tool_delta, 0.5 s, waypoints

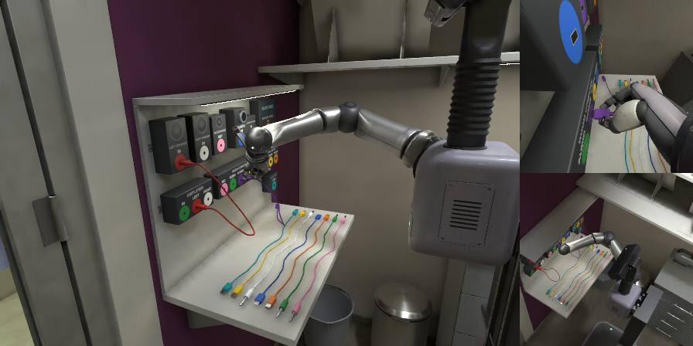R -55 302 949, -61 71 36, 70 26 67, 1, tips 3 32 103, 13 53 106, 5 37 52, -8 36 47. Base. Camera 534, -1 30 96, 100 4 0

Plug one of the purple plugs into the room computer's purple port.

R497500507498502496499t512524489i505470486m500500500r500500500 B500500500
